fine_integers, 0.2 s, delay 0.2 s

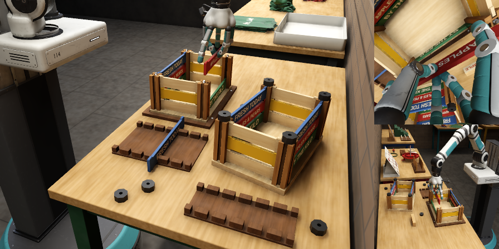R 557 277 202, 0 -1 -100, 100 0 0, 4, tips 0 -11 146, 89 -29 145, 6 7 147, -6 7 146, -90 -30 145. Base. Camera 866 -762 558, -32 80 -51, 93 38 0
55669,27731,20218,22181,22240,-111,358,0,-1061,14607,8870,-2867,14496,598,743,14651,-561,733,14640,-9021,-2958,14481,0,0,0

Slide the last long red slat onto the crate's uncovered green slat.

55731,28189,19900,22197,22273,-27,700,0,1179,13056,8946,-2911,14465,-611,-756,13352,830,-1116,13092,-8989,-2960,14499,5,-2,1
